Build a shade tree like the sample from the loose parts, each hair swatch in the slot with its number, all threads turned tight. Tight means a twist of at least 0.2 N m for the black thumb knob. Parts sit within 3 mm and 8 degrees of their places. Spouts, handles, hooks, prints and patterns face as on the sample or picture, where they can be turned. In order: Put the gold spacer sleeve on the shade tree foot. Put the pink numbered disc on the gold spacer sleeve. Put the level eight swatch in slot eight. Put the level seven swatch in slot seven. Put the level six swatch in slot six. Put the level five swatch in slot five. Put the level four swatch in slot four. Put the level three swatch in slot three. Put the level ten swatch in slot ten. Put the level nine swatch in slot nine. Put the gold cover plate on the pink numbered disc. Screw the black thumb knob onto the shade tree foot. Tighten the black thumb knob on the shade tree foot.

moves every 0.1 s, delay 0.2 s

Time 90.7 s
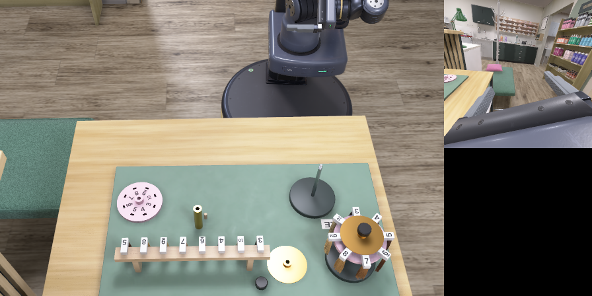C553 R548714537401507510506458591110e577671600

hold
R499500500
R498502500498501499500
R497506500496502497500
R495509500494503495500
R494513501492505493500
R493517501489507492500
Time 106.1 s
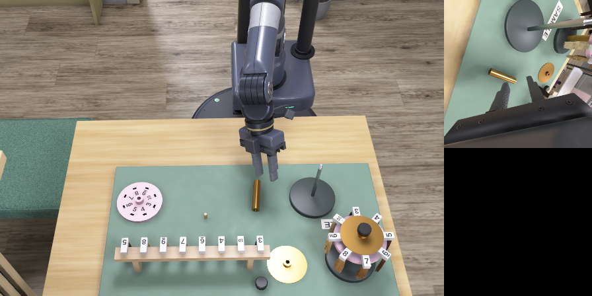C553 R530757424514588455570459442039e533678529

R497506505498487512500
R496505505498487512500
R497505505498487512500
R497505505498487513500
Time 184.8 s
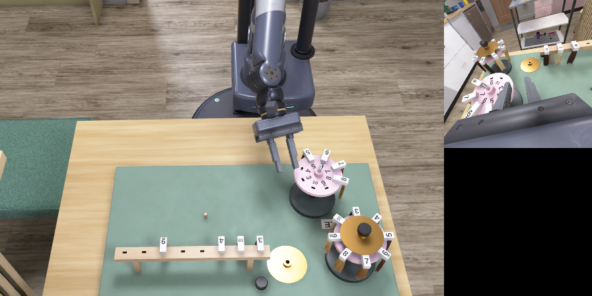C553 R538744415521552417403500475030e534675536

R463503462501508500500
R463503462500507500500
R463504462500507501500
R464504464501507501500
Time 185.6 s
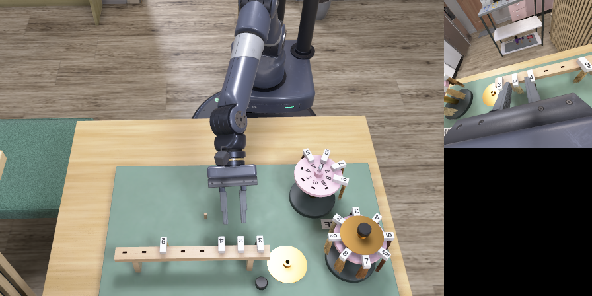C553 R506749382504555417400500495030e524691508

R497504498
R500501501
hold
hold
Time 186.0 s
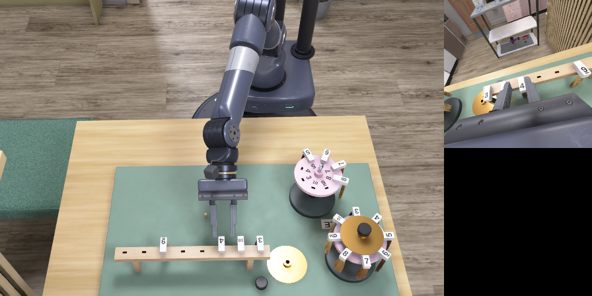C553 R502752379502556417400500498030e523693505

R500500501
hold
hold
hold
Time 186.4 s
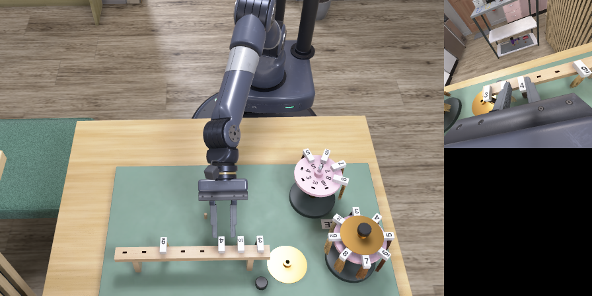C553 R503752379502555417400500498030e523693505

R499501498
R498503495500500501495
R497507491
R497509489499500500500
R498509491
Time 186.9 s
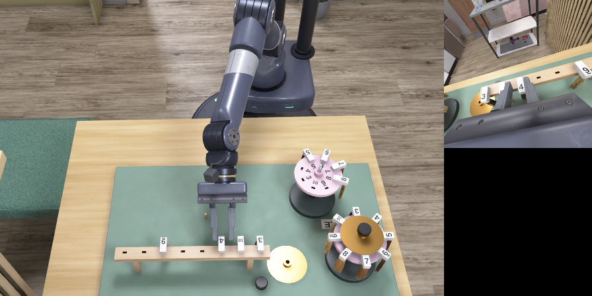C553 R502754377501556417400499498025e522695503

R499506494
hold
hold
hold
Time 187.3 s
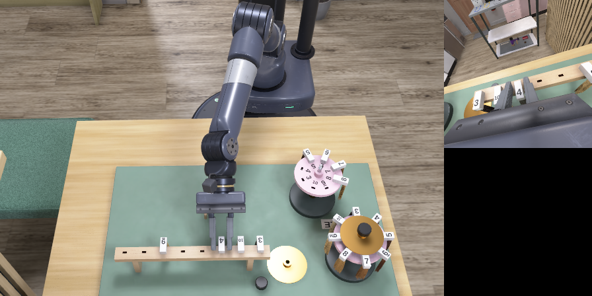C553 R501757374501555417400500498025e522698500

R500499501500500500484
hold
hold
hold
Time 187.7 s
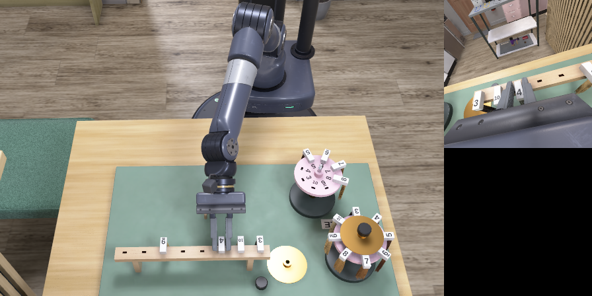C553 R501757374501555417400500498014e522698500

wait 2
R500493501
R500487502
R500483509
R500483516
